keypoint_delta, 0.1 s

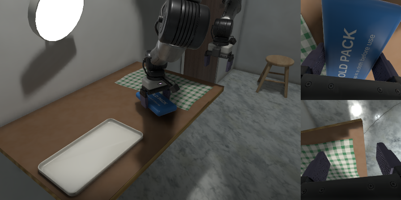R 308 439 1032, 0 100 0, 80 0 -61, 94. L 18 497 821, 0 100 0, -85 0 -52, 90. Base. Camera 1308, 0 52 86, 100 0 0

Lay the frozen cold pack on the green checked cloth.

R499500500500500500500500500 L515487539499499526501499473 B500500500
